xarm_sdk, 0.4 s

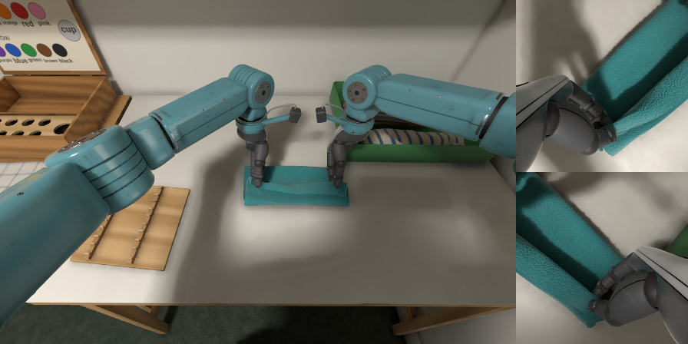R 512 -186 45, -70 1 -71, 71 -1 -70, 0, tips 17 42 123, 20 57 125, 4 57 124. L 515 0 44, -70 1 -71, -71 2 70, 2, tips 15 -40 124, 20 -56 124, 4 -57 124. Base. Head 0 52. Camera 166 0 520, 62 0 -78, 0 -100 0
right.set_servo_cartesian([511.9, -186.4, 44.9, -135.2, 0.1, 89.0])
right.set_gripper_position(0)
right.move_thumb(16.7, 41.9, 122.6)
right.move_index(20.4, 57.2, 124.8)
right.move_middle(4.3, 56.6, 124.0)
left.set_servo_cartesian([514.6, -0.1, 43.9, 135.2, 0.0, -91.2])
left.set_gripper_position(16)
left.move_thumb(15.5, -39.6, 123.5)
left.move_index(20.0, -56.1, 124.4)
left.move_middle(4.0, -56.7, 124.5)
base.move(0.0, 0.0, 0.0)
head.move(0.0, 51.6)

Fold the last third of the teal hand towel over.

right.set_servo_cartesian([524.6, -186.7, 44.2, -135.3, 0.1, 89.0])
right.move_thumb(18.3, 62.4, 113.3)
right.move_index(19.7, 42.3, 118.9)
right.move_middle(4.9, 51.0, 121.7)
left.set_servo_cartesian([527.5, -0.5, 43.3, 135.2, 0.0, -91.2])
left.set_gripper_position(0)
left.move_thumb(18.4, -62.8, 113.3)
left.move_index(19.7, -41.8, 118.4)
left.move_middle(4.9, -50.3, 121.4)
